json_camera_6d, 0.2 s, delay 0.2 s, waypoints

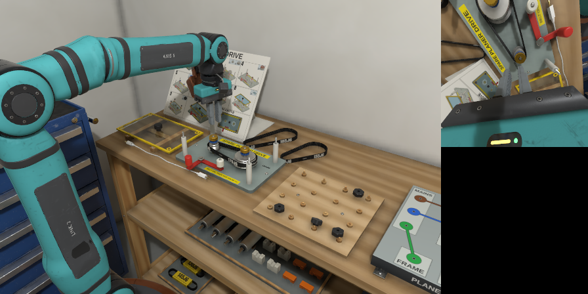R -18 -88 1102, 5 86 51, -81 33 -49, 16. Camera 612, -5 -86 -51
{"arm": {"position": [-0.018, -0.088, 1.102], "rotation": [0.591, 0.384, -0.710, -0.805, 0.334, -0.489], "gripper": 0.016}}

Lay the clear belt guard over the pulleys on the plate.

{"arm": {"position": [-0.116, -0.116, 1.159], "rotation": [0.014, 0.514, -0.858, -0.999, 0.044, 0.010], "gripper": 0.016}}
